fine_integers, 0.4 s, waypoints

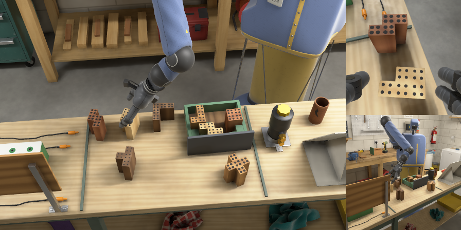R 824 -347 127, 14 -52 -85, -97 -25 0, 100, tips 0 -62 176, 15 61 178, -15 61 178. Base. Camera 1534 279 1258, -53 -33 -78, -49 87 -3
82406,-34747,12652,21607,-16718,6255,10048,0,-6220,17644,1517,6062,17807,-1517,6094,17833,0,0,0

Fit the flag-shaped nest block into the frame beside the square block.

82266,-34428,10772,21659,-16799,6187,10055,0,-6213,17627,1517,6096,17806,-1517,6129,17832,0,-9,0
